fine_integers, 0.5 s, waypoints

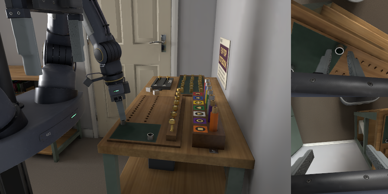R 377 -253 1091, 0 0 -100, 0 100 0, 110. L 352 93 846, 13 6 -99, -38 92 0, 32. Base. Camera 589 -552 1136, -21 92 -32, 98 21 -3
37716,-25261,109077,-21,-31390,4,11000,35211,9282,84557,-5856,29420,445,3227,0,0,0

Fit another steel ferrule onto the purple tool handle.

37680,-25257,109088,-20,-31387,19,11000,35222,9260,82321,-5967,29435,464,3227,3,0,-1
